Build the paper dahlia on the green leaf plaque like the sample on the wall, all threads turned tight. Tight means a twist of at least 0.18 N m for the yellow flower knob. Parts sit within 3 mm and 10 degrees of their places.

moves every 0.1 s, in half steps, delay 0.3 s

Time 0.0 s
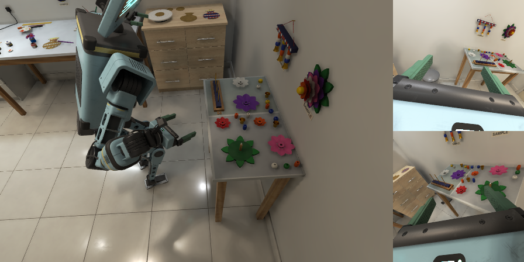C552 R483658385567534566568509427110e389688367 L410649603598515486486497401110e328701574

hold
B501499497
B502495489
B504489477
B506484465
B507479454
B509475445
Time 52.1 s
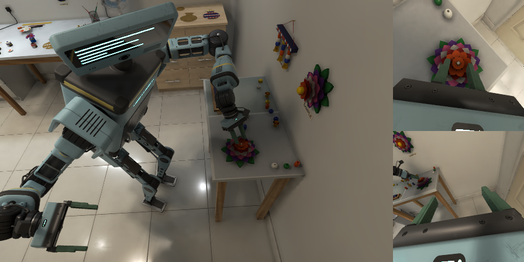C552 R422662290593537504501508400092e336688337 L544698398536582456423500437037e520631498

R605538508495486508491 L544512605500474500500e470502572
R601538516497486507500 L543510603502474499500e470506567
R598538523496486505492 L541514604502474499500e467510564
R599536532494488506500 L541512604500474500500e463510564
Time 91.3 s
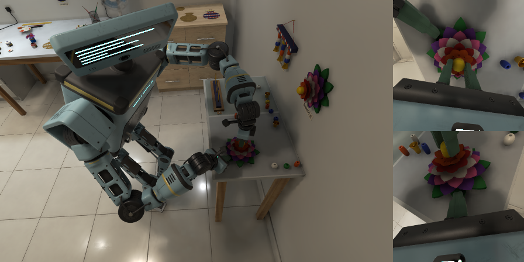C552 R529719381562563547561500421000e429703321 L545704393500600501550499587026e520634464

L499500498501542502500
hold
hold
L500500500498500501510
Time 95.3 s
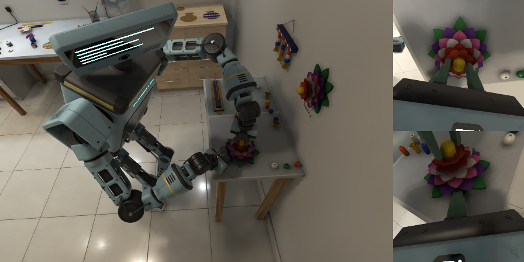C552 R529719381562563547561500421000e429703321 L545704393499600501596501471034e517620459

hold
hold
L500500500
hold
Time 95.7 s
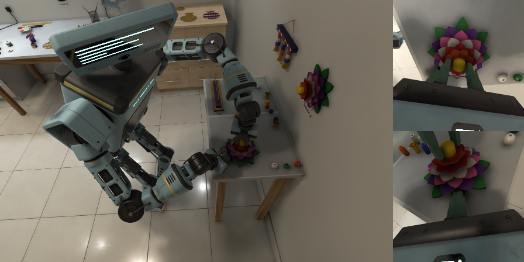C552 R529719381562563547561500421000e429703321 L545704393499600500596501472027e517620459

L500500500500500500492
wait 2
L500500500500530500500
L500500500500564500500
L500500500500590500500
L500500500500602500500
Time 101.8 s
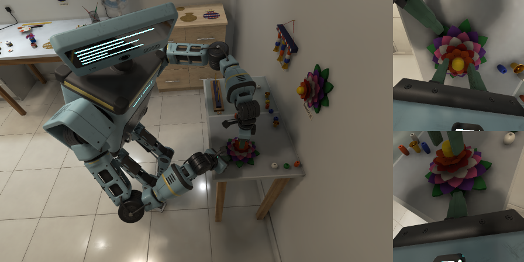C552 R528717380560564547562500421000e429702320 L545701393499600500518500598042e520631465

R468472476500500500540 L486454566
R476480482500500500535 L486462564500500500503
R484488486 L489472550
R490492492 L492480536
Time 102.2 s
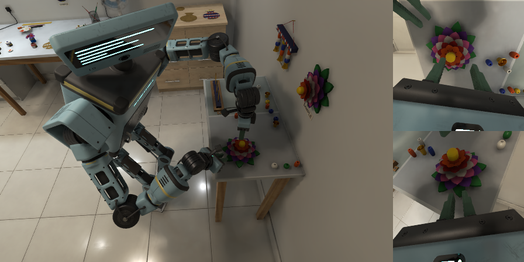C552 R522709376560564547561500421025e426700315 L543690400500600500518500598056e521626473

R495496496 L494490523501500502500
L497492514
L498496508
hold
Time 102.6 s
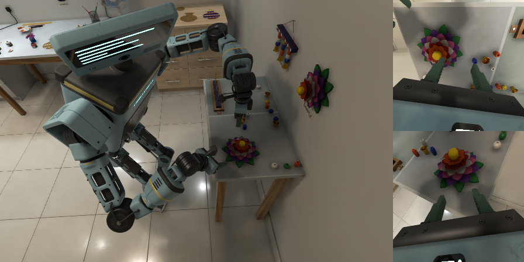C552 R518706373561564547561500421060e423698312 L541683411500600500519500598059e520622485

R500500500
hold
hold
hold
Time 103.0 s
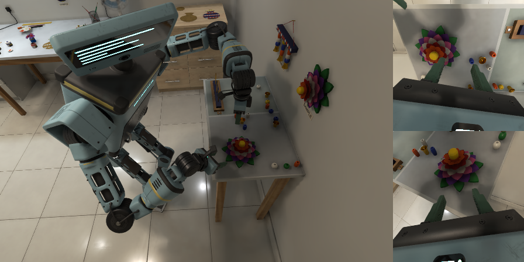C552 R518705373560564547561500421060e423698311 L541682413500600500519500598059e520621487

hold
hold
hold
hold
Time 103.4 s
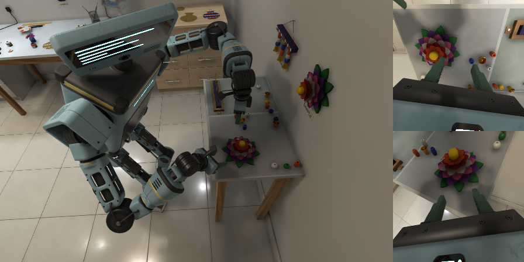C552 R518705373560564547561500421060e423698311 L541682413500600500518500598059e520621487

hold
hold
hold
hold
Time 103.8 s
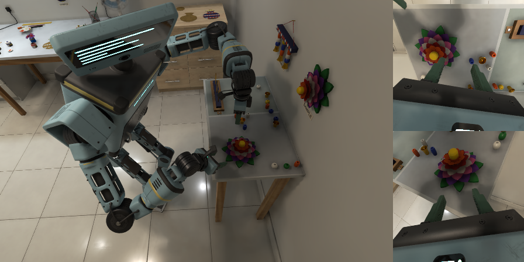C552 R518705373560564547561500421060e423698311 L541682413500600500518500598059e520621487

done
